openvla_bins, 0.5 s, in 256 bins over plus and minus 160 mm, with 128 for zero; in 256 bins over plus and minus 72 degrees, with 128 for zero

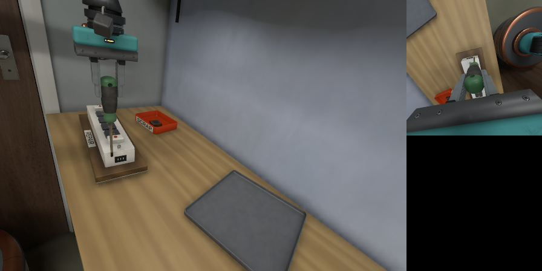R -214 -101 416, -20 87 46, -80 13 -58, 33. Camera 389, 19 -87 -45

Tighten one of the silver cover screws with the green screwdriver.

139 92 131 132 106 116 55
